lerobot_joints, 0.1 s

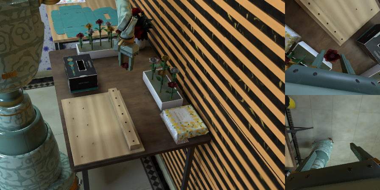R joints 64 67 -62 126 120 -119 96, 367 -298 283, 0 0 -100, 0 -100 0, 110. L joints 75 104 -100 122 99 -74 -33, 249 486 192, 0 -1 -100, -96 -28 1, 49. Torso joints 398. Base. Camera 1339 -184 1040, -64 45 -62, 55 83 4
{"right_j1.pos": 63.9, "right_j2.pos": 66.7, "right_j3.pos": -62.1, "right_j4.pos": 125.7, "right_j5.pos": 120.3, "right_j6.pos": -118.6, "right_j7.pos": 95.6, "right_grip.pos": 100, "left_j1.pos": 74.6, "left_j2.pos": 103.7, "left_j3.pos": -100.2, "left_j4.pos": 121.7, "left_j5.pos": 99.1, "left_j6.pos": -73.6, "left_j7.pos": -32.9, "left_grip.pos": 44, "t1.pos": 397.5, "forward.pos": 0.0, "left.pos": 0.0, "turn_left.pos": 0.0}

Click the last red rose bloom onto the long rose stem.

{"right_j1.pos": 63.9, "right_j2.pos": 66.7, "right_j3.pos": -62.2, "right_j4.pos": 125.7, "right_j5.pos": 120.3, "right_j6.pos": -118.6, "right_j7.pos": 95.6, "right_grip.pos": 100, "left_j1.pos": 75.2, "left_j2.pos": 103.3, "left_j3.pos": -95.7, "left_j4.pos": 112.1, "left_j5.pos": 107.0, "left_j6.pos": -77.7, "left_j7.pos": -42.0, "left_grip.pos": 33, "t1.pos": 397.6, "forward.pos": 0.0, "left.pos": 0.0, "turn_left.pos": 0.0}
